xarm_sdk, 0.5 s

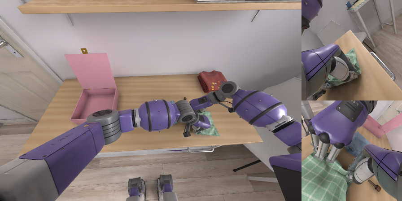R 413 -279 770, 0 0 -100, 8 100 0, 0, tips 17 37 123, 22 48 125, 4 44 124, -13 47 122. L 315 -270 771, 0 -8 -100, 6 100 -8, 0, tips 15 -36 125, 21 -48 125, 4 -47 126, -13 -47 122. Base. Head -5 55. Camera 156 -6 1307, 57 -5 -82, -9 -100 0
right.set_servo_cartesian([413.1, -279.2, 769.9, 179.8, 0.0, 175.6])
right.set_gripper_position(0)
right.move_thumb(16.6, 36.9, 123.3)
right.move_index(21.6, 48.4, 125.1)
right.move_middle(3.8, 43.8, 123.7)
right.move_ring(-12.6, 46.9, 121.7)
left.set_servo_cartesian([315.2, -270.0, 771.2, -175.6, 0.1, 176.6])
left.set_gripper_position(0)
left.move_thumb(14.7, -35.8, 125.3)
left.move_index(21.0, -47.9, 124.9)
left.move_middle(4.0, -47.1, 125.7)
left.move_ring(-12.7, -46.8, 121.6)
base.move(0.0, 0.0, 0.0)
head.move(-4.9, 55.1)

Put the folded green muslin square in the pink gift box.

right.set_servo_cartesian([414.2, -286.6, 803.1, 179.7, 0.0, 175.6])
right.move_thumb(20.6, 74.9, 101.3)
right.move_index(17.1, 23.4, 110.7)
right.move_middle(5.8, 34.3, 117.3)
right.move_ring(-12.6, 47.6, 121.7)
left.set_servo_cartesian([315.0, -277.3, 803.5, -175.6, 0.0, 176.5])
left.move_thumb(21.4, -81.9, 98.5)
left.move_index(18.0, -23.4, 110.7)
left.move_middle(5.5, -34.7, 118.2)
left.move_ring(-12.7, -47.5, 121.6)
base.move(-0.1, 0.0, 0.0)
